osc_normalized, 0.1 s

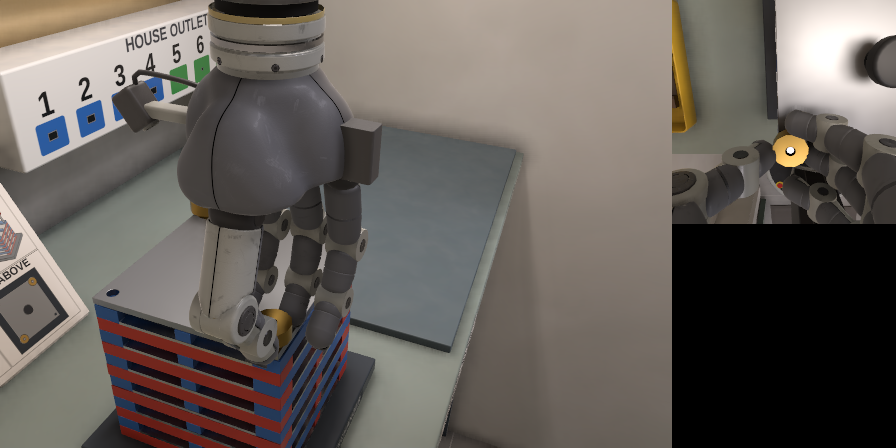R 473 294 201, -1 0 -100, 18 -98 0, 22, tips 0 -19 175, 30 9 175, 0 26 180, -30 10 175. Base. Camera 270 530 462, 47 -72 -51, -82 -57 4

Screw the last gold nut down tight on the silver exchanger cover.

[0.001, 0.004, 0.001, -0.001, 0.002, -0.159, 0.91, 0.000, 0.010, -0.004, 0.000, 0.000, 0.000, 0.000, 0.000, 0.000, 0.000, 0.000, 0.000, 0.001, 0.000, -0.001]
